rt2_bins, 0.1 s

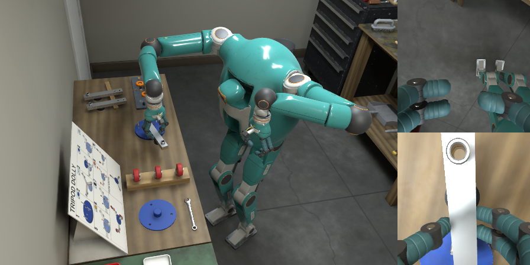R 475 -113 76, 0 1 -100, 99 -15 0, 22, tips 0 -20 145, 12 19 146, -12 19 146. L 309 304 212, 0 0 -100, 0 -100 0, 26, tips 0 23 129, 12 -21 131, -12 -21 131. Base. Camera 1143 955 1187, -49 -57 -66, -79 61 5

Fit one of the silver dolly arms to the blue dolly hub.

0 124 128 127 128 128 128 240 128 128 128 128 128 128 128 128 128 128 128 128 128 128 128 203 128 128 128 128 128 128 128 128 128 128 128 128
